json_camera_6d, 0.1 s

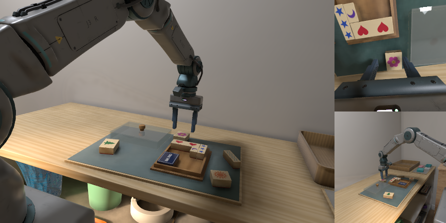R 61 57 855, -7 96 26, -93 -16 33, 60. Base. Camera 341, 7 -96 -26
{"arm": {"position": [0.061, 0.057, 0.855], "rotation": [-0.360, 0.216, -0.907, -0.930, -0.156, 0.332], "gripper": 0.060}, "base": [0.000, 0.000, 0.000]}

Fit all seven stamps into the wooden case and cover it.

{"arm": {"position": [0.058, 0.053, 0.870], "rotation": [-0.368, 0.216, -0.904, -0.927, -0.166, 0.338], "gripper": 0.060}, "base": [0.000, 0.000, 0.000]}
